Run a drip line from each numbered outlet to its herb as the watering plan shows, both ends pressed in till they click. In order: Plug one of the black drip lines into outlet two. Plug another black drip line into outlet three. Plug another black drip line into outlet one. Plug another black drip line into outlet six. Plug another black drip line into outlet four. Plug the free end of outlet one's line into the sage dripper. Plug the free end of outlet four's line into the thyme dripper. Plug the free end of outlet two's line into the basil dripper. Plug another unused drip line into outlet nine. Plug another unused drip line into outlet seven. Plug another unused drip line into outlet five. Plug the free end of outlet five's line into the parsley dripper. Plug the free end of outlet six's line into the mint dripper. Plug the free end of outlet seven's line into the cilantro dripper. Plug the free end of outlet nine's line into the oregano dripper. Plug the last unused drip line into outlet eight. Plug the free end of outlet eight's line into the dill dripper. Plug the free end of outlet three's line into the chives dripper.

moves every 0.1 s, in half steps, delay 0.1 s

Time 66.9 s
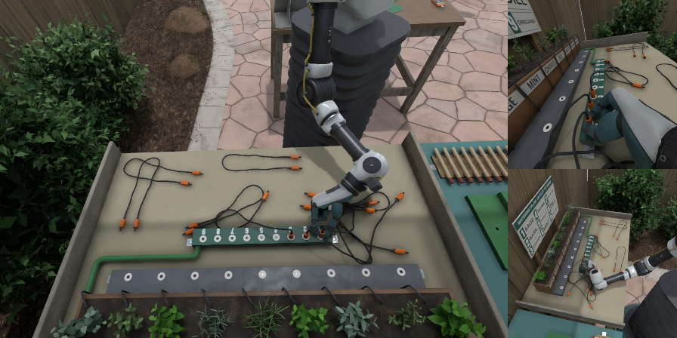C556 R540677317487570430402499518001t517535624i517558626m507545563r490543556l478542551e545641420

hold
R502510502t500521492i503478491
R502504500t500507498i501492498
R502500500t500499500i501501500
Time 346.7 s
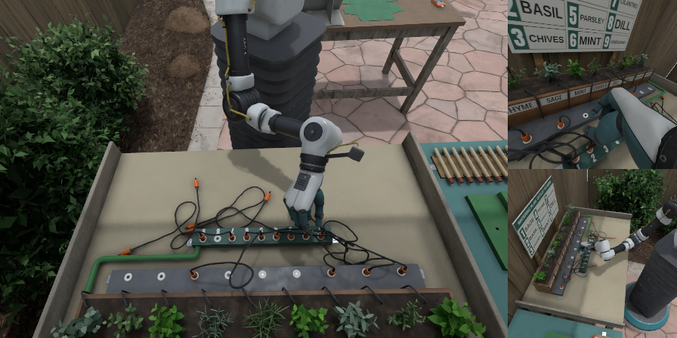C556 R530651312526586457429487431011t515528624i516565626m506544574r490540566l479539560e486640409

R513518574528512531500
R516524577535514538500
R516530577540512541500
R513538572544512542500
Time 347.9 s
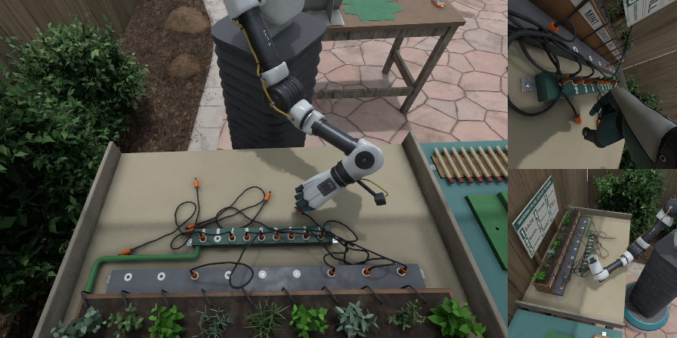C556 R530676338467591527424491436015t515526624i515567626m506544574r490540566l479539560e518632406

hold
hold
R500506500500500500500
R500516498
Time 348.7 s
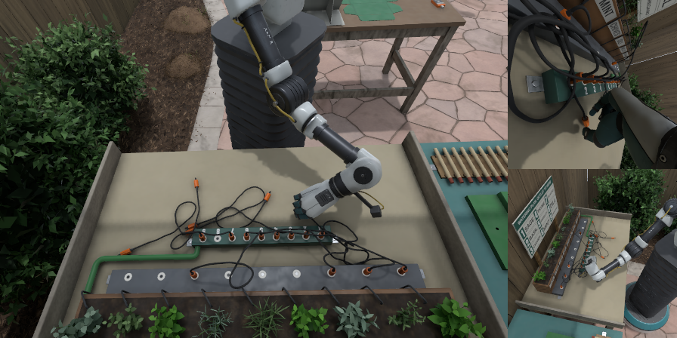C556 R530683336467589532423494437013t515527624i515566626m506544574r490540566l479539560e520628403

R500504502500498500500t500504500i501493500
R500498502t500504500i501494500
Rt500504500i501493500
Rt500503499i500495498
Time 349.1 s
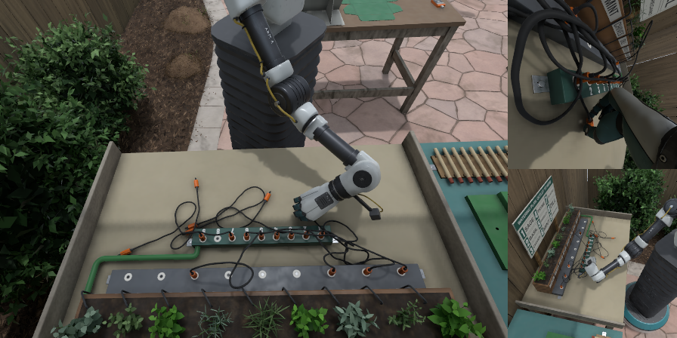C556 R530685336467589532423494436004t515532625i516559626m506544574r490540566l479539560e521628402

Rt501508497i501491496m500500497r500500497l500500498
Rt501509497i501491496l501500497
Rt501511497i502491497m500500497
Rm500500497r500500497l501501497
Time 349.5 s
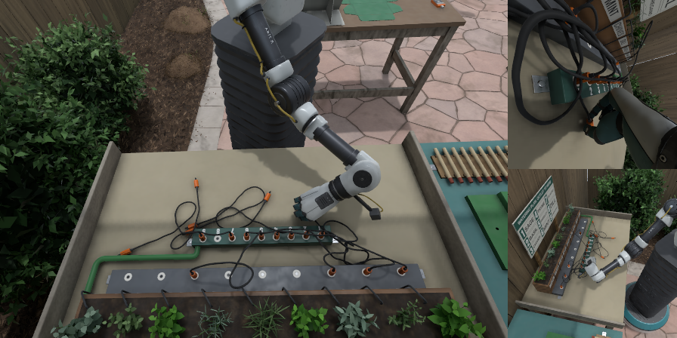C556 R530685336467589532423494436003t515532624i516557625m506544572r490540564l479539558e521628402

Rm500500497
R499494504t501514496i502486495m500500497r500500497l500500498
R497492505500498502500t501515495i502484494m500500497r500501497l500500498
R494490507499496504500t502516495m500500497l500500498
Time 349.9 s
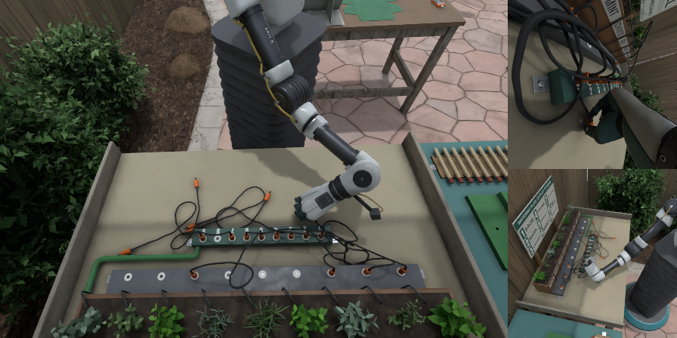C556 R530684336467589532423494436002t515533624i517558626m507544569r490540561l479540555e521628402

R492488509499494504500i502484494m500500497r500501497l500501498
R492488510499494504500m500500497l500501498
R492488510497494503500
R494488509497496503500m500501498r500501498l500501499
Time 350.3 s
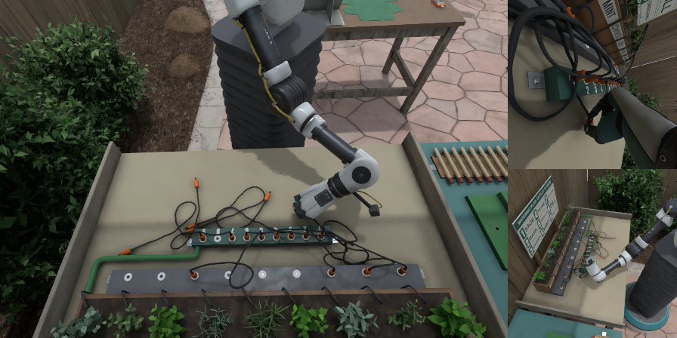C556 R528683337464588530426492434002t515533624i516557626m507544565r490541558l478541552e519630404

R492488509499496504500
R492490507499494504500
R490494508499494504500
R488496508
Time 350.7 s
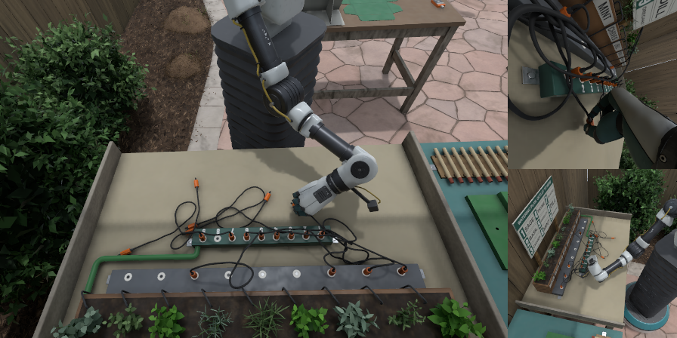C556 R527681338460587528428490431003t515533624i516557626m507545563r490542556l478541551e517632407

R489494506500496502500
R487494505499494504500
R488494508499494504500
R488494508499494504500
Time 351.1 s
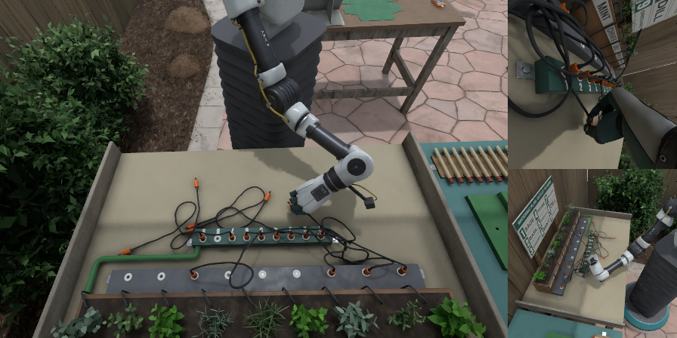C556 R525681339458587526431488429003t515533624i516557626m507545563r490542556l478541551e515634408

R488494508
R489494506499496504500
R489494506499494504500
R488496508
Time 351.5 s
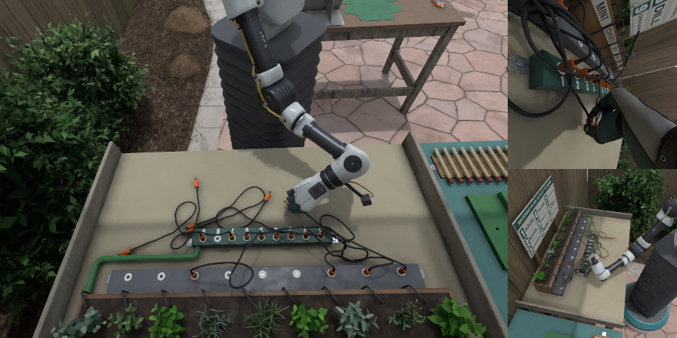C556 R522680339455586525433486427003t515533624i516557626m507545563r490542556l478541551e512636410

R488496510499494504500
R488494508
R488494508499494504500
R488494508
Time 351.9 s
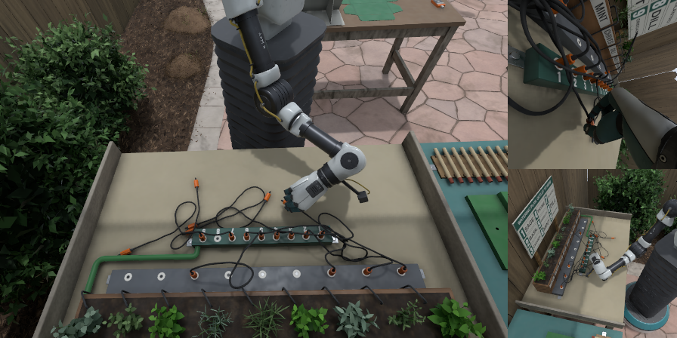C556 R520680340452585522437484424003t516533624i516557626m507545563r490542556l478541551e510638412

R488494508499494504500
R486494507
R486496507501494504500
R486496507
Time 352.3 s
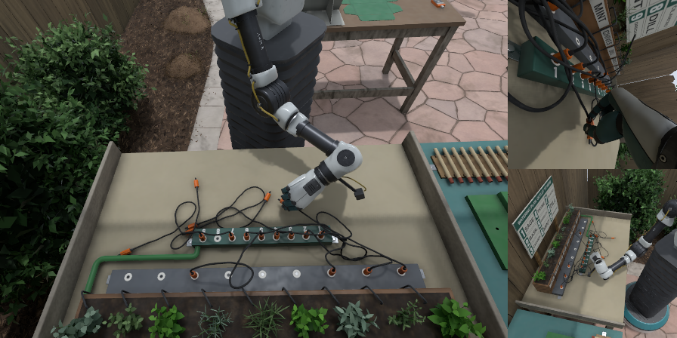C556 R518679341449584520440483422003t516533624i516557626m507545563r490542556l478541551e508639414

R488496508499494504500
R500496502500500500500
R503498503
hold
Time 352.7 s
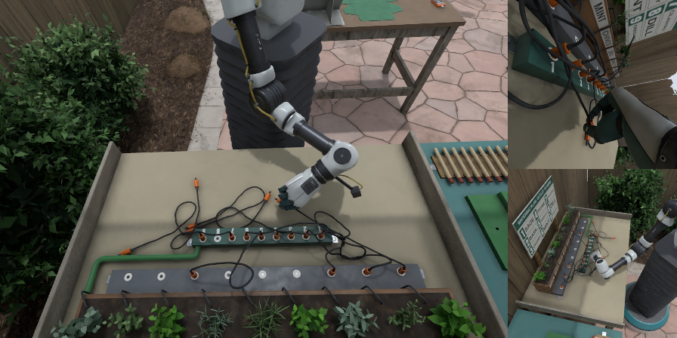C556 R516679341447583519442482420003t516533624i516557626m507545563r490542556l478541551e506640415

hold
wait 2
Rt500516495r500501500
hold
hold
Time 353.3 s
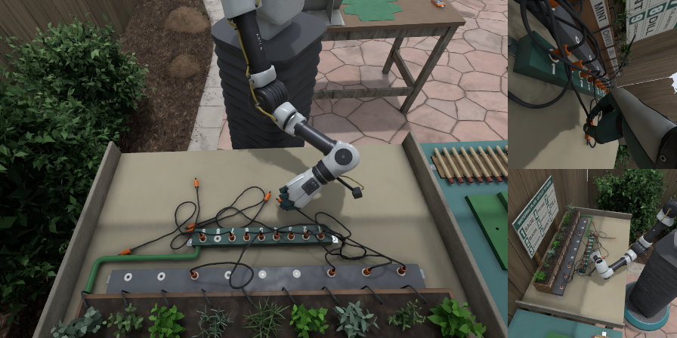C556 R516679341448583520441482421003t516533624i516557626m507545563r490542556l478541551e507640414

hold
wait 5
R495496505
R492496507
R488494508500500502500
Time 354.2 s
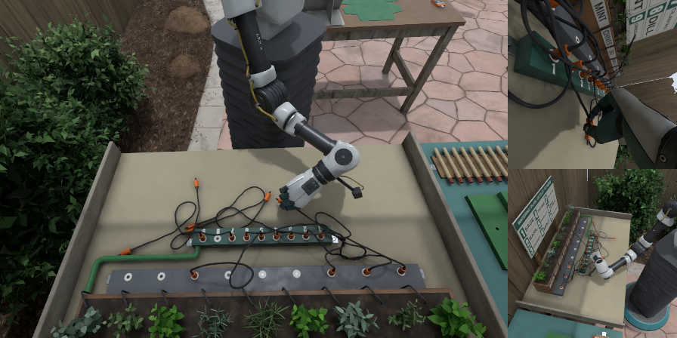C556 R516679341448583520441482421002t516534624i516557626m507545563r490543556l478542551e506640414

R488492508
R486492507500500502500t499515495
R486494507500498502500
R486494509
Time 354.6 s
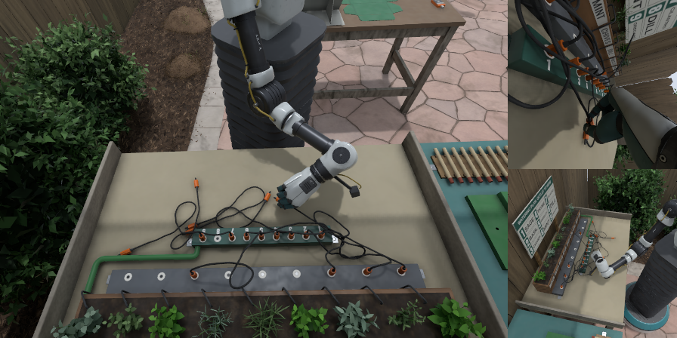C556 R515678342447583520442482421002t516534624i516557626m507545563r490543556l478542551e505640415

R486494509500500502500
R486492507500500502500
R486492507
R486494507500500502500
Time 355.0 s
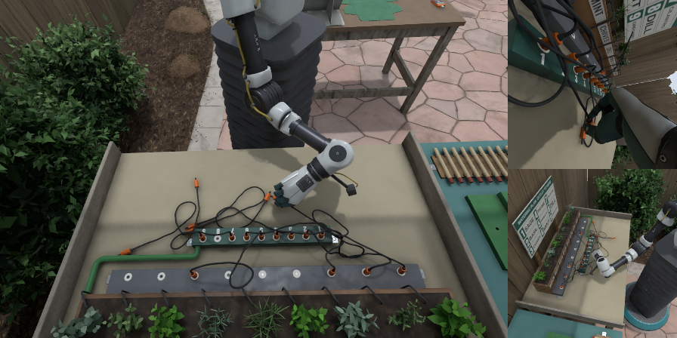C556 R512678343446582520442481420002t516534624i516557626m507545563r490543556l478542551e502641416

R486494509499500504500
R486494509
R486494509
R486494507500498502500
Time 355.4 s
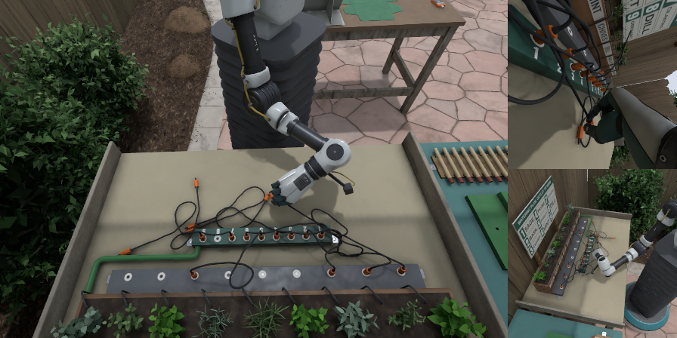C556 R510677344445581519443480420002t516534624i516557626m507545563r490543556l478542551e501642417

R486494507
R486494509
R486492509502500502500
R486492507
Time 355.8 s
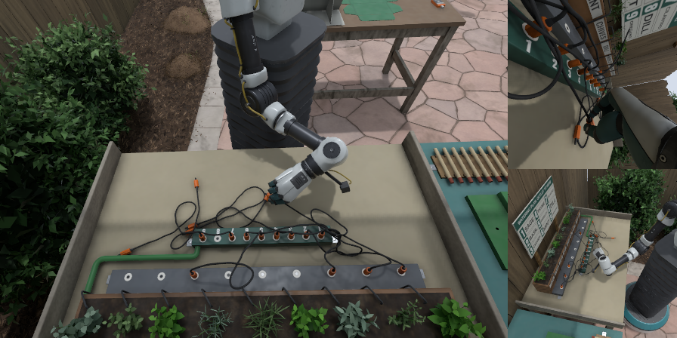C556 R508676345444581519444480420002t516534624i516557626m507545563r490543556l478542551e498643418

R486494507500500502500
hold
hold
R497496503
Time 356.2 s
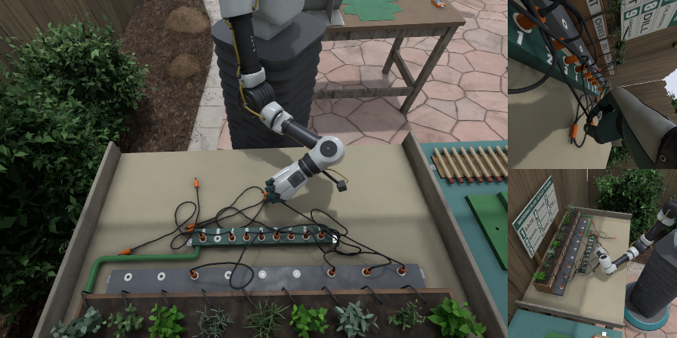C556 R506676345443580519444479420002t515534624i516557626m507545563r490543556l478542551e496643418

hold
hold
hold
hold
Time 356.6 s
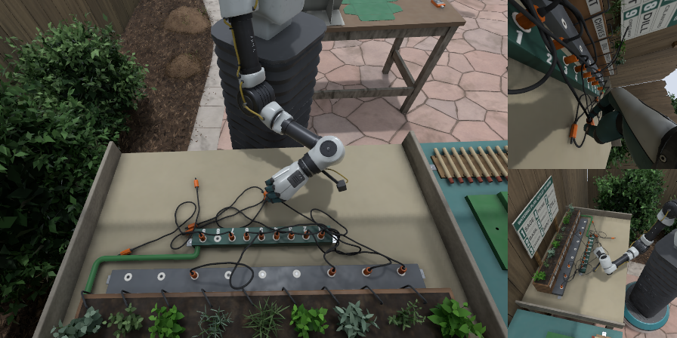C556 R506675345443580519444479420002t515534624i516557626m507545563r490543556l478542551e496643418

hold
hold
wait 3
R503486497503498505500
R510476492505496507500
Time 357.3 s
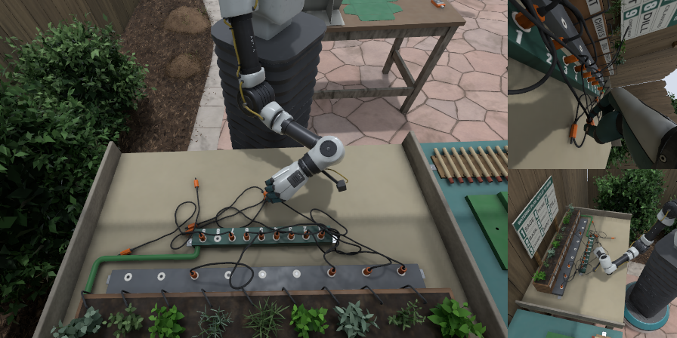C556 R506675345443580519444479420002t515534624i516557626m507545563r490543556l478542551e496643418

R513470488506496509500
R513472486506496509500
R514470484506494511500
R512468480506492511500
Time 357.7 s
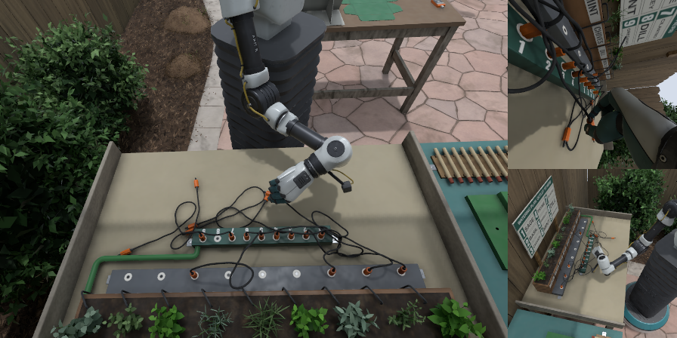C556 R508670343437575521448479417002t514534624i516557626m507545563r490543556l478542551e500641415

R512470480508490512500
R510468480508490512500
R510470480506490511500
R511470478505490513500
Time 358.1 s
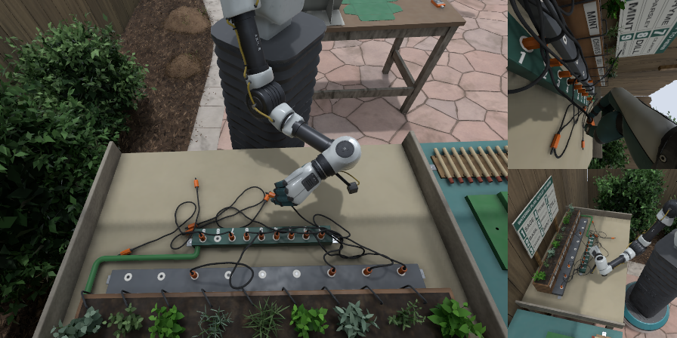C556 R510664338430568520455480413002t514534624i516558626m507545563r490543556l478542551e504639412

R507474477505484513500
R504476472507478514500
R500478471507474514500t503516495
R498478469507472514500
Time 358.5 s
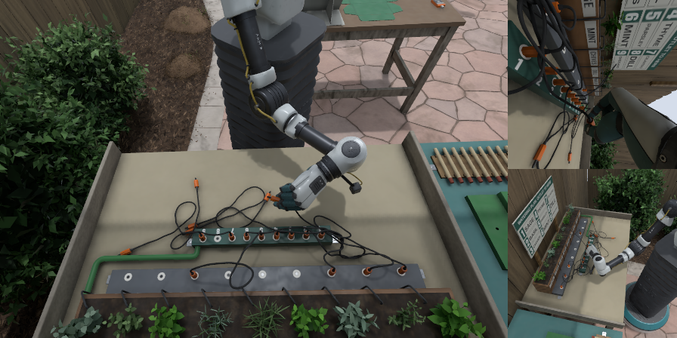C556 R511660332421560514468480407002t514534624i516558626m507545563r490543556l478542551e506638410

R498480471507472514500
R500480471507472514500
R500486471504472509500
R500492471503472503500
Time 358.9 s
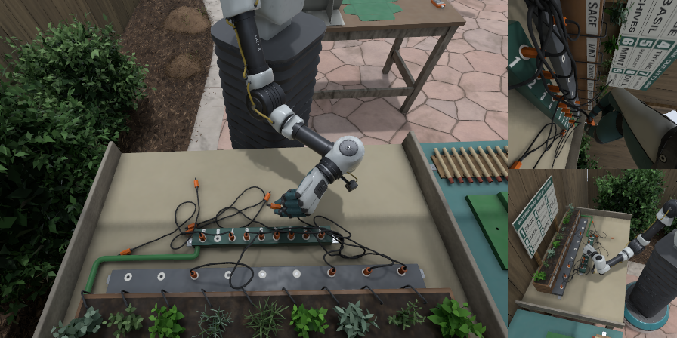C556 R511656325414552501488483402002t514534624i516558626m507545563r490543556l478542551e504638409

R498494471502472500500
R498494471502472500500
R498496471502472498500
R498496471502472498500
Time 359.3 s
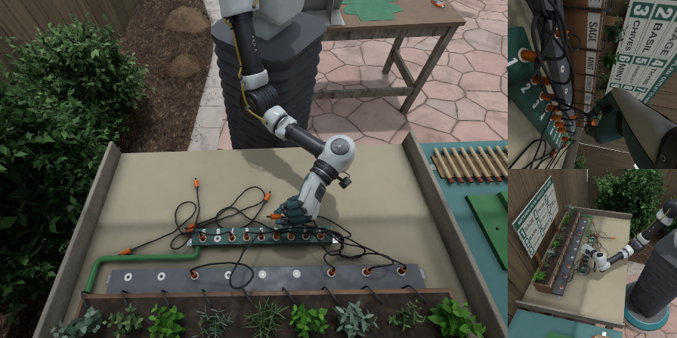C556 R511655318415551486507485401002t514534624i516558626m507545563r490543556l478542551e499639409

R498494471502472500500
R498494471502472500500
R498498471503474497500
R500502469504474491500
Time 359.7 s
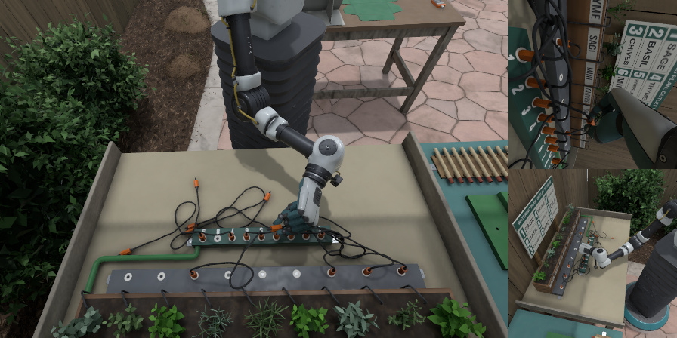C556 R510655311420552471526487404002t514534624i516557626m507545563r490543556l478542551e493640409

R501506467506474489500
R501504465506472489500
R501504467506474491500
R500504469506476491500
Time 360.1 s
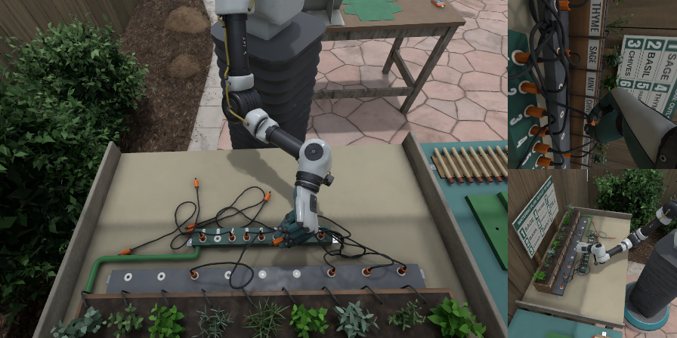C556 R511657304430558459543489410002t514534624i516557626m507545563r490543556l478542551e486639406

R502502482504484493500
R501498494
hold
hold
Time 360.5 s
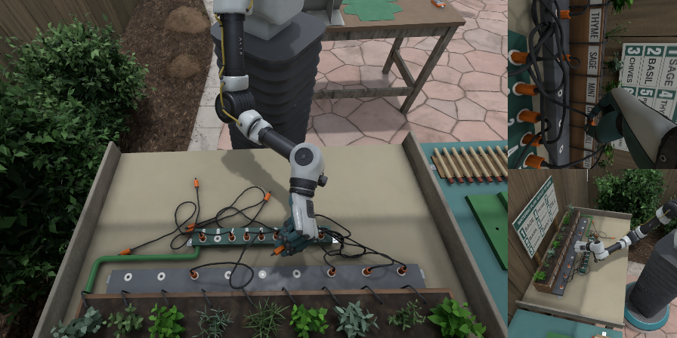C556 R511658300436562455550489414002t514534624i516557626m507545563r490543556l478542551e481637404

hold
Rt504516495i503485495
hold
hold
hold
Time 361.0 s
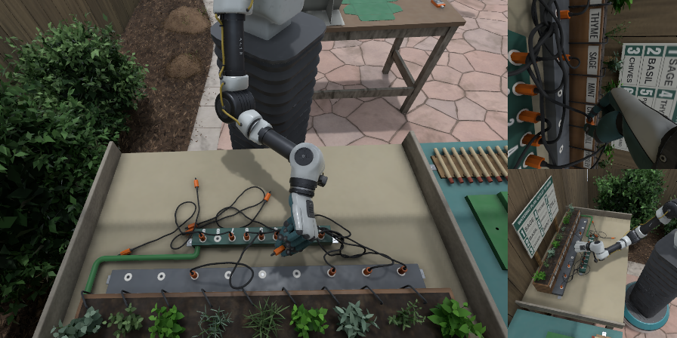C556 R511658300436562455550489414002t515534624i517558626m507545563r490543556l478542551e481637404

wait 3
R498496500
R493496496500498500500
R491496496
R489496496500498500500
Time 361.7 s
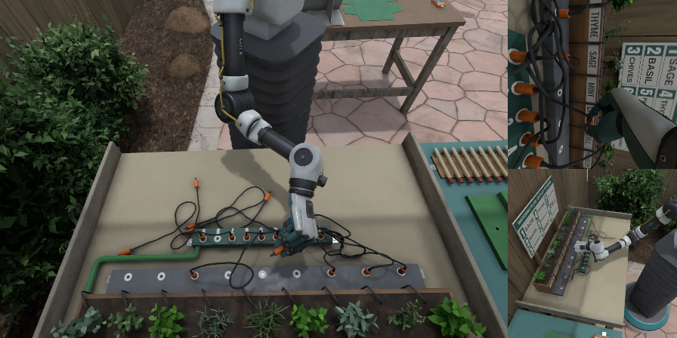C556 R511658299436562454551489414002t516534624i517558626m507545563r490543556l478542551e480637404

R489494494500498500500
R489494494500496500500
R489496494
R489496496500498498500
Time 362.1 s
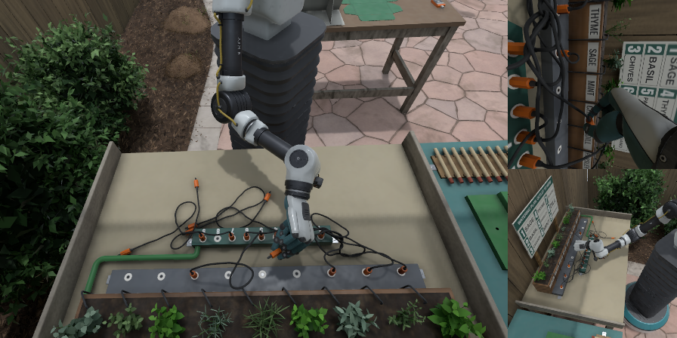C556 R509658298437562453552490415002t516534624i517558626m507545563r490543556l478542551e478636403

R489496496500498498500
R503496505500500500500
hold
R505496505
